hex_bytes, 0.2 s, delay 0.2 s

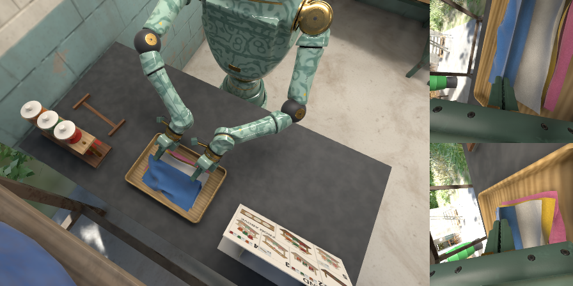R -261 963 345, -58 63 -51, 32 76 57, 2. L -105 960 257, -58 63 -52, 32 76 57, 2. Base. Camera 1035, -2 92 39, 100 2 0

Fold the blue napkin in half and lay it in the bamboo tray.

8188B37C17D47FA7E9FFF80B8B77C37E77FC7FAFFF800800800
